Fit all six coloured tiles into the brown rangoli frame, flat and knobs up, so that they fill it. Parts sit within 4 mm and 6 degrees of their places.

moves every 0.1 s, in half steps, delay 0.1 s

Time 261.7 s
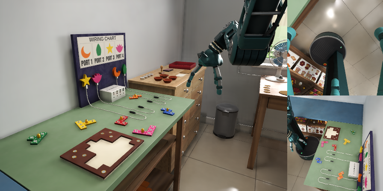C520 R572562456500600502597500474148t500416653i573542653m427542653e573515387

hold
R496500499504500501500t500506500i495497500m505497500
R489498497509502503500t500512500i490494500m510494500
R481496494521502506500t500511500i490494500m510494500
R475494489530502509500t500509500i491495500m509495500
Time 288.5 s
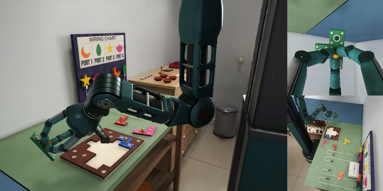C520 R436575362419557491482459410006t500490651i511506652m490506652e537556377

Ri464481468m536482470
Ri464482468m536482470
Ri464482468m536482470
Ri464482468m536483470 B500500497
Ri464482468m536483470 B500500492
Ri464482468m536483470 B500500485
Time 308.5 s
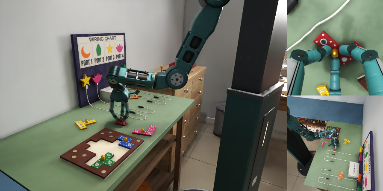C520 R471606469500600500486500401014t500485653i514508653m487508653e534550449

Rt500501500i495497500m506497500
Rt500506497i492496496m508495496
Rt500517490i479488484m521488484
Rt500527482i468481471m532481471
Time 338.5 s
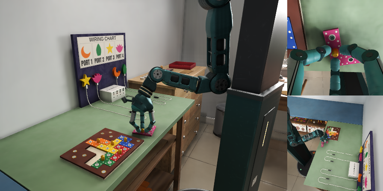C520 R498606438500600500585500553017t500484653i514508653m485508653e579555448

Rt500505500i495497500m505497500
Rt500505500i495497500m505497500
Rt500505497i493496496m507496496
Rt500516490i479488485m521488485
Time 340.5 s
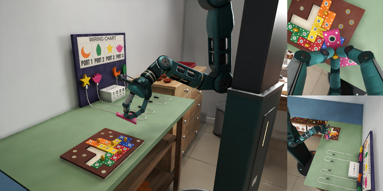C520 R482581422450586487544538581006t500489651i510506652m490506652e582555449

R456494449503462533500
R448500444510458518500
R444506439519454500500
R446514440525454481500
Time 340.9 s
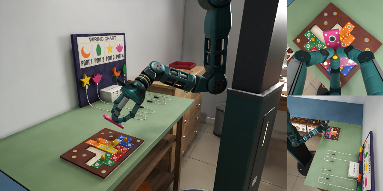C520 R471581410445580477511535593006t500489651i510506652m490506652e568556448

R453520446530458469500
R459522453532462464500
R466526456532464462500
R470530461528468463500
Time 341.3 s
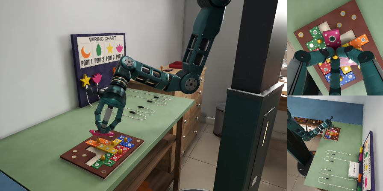C520 R462587399474595485488513598006t500489651i510506652m490506652e537551441

R474534466525472466500
R480536473520478472500
R485536482516482480500
R492534488510488486500
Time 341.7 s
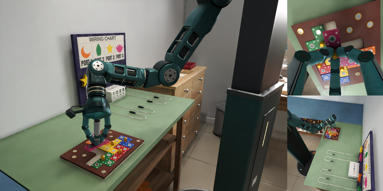C520 R458595393496600498472501596006t500489651i510506652m490506652e518540432

R495532491506492492500
R498530494
R499524498500498500500
R500514500
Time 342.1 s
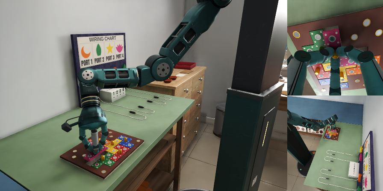C520 R457601392500600500468500595006t500489651i510506652m490506652e514536430

hold
hold
hold
R499502498502498499500
R499504498506496498500
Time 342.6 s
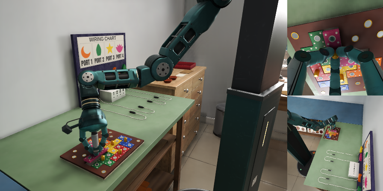C520 R457602392500600501468499595006t500489651i510506652m490506652e513536430

R499506498
R499506498
R500510500
R501510502
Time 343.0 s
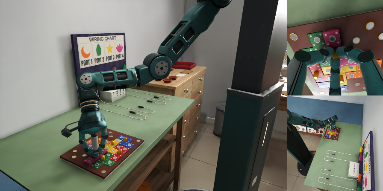C520 R457604392501600503466498594006t500489651i510506652m490506652e512534429

R501510502
R500510500
R500508500
hold
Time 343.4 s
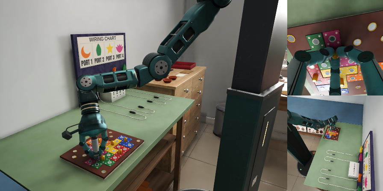C520 R457606392501600502467498594006t500489651i510506652m490506652e512534429

hold
R500502500t500516491i478488485m523487484
R500500500t500503499i496498498m504497498
Rt500499500i501500500m499500500
R500500500t500499500i501501500m499501500
Rt500498499i501501499m499501499
R500498500t500498499i502501499m499501499
R502488499499500503500t500492500i507504500m493504500
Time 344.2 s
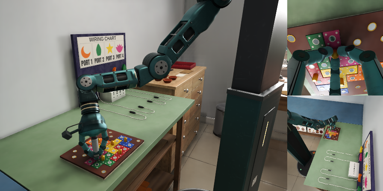C520 R457605392501600503467498594012t500486651i512507652m487508652e512534429

R504480499496500506500t500486501i512507501m488507500
R505478496490500514500t500483501i515509501m485509500
R505478496484498522500t500482500i516509500m484509500
R508478493477498533500t500482500i516509500m484509500
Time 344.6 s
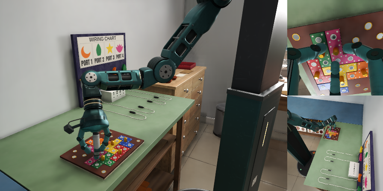C520 R458601391491599495466501594047t500468652i527515652m473516652e520541432

R511476490470498544500t500484500i515509500m485508500
R515474487467496553500
R515472482464494556500
R517468475464494556500
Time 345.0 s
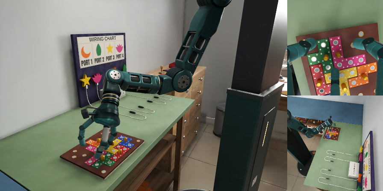C520 R460595387457586472461510592079t500452652i541524652m459524652e540552440

R519462468469492552500
R525454456482490534500
R527450447494488515500
R522458453496488512500
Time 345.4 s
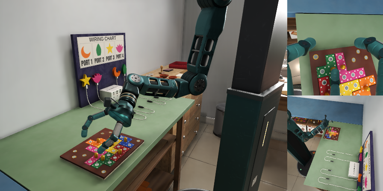C520 R464584378439567458452511587080t500452652i542524652m458524652e552555442

R516472465491490516500
R512486479490494514500
R508494491493496511500
R503498497496498506500
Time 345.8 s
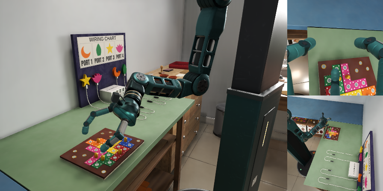C520 R467580372435558451447511584080t500452652i542524652m458524652e554555443

hold
hold
hold
hold
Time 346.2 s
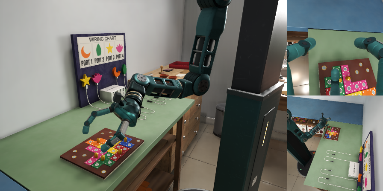C520 R467580372435557450446512584080t500452652i542524652m458524652e555555443

hold
hold
hold
hold
hold
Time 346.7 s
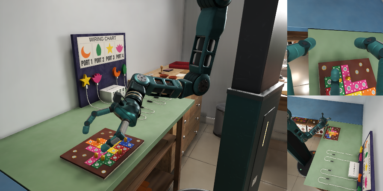C520 R467580372435557450446512584080t500452652i542524652m458524652e555555443

hold
hold
hold
hold
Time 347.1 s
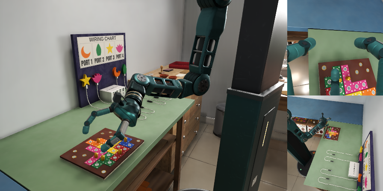C520 R467580372435557450446512584080t500452652i542524652m458524652e555555443

done
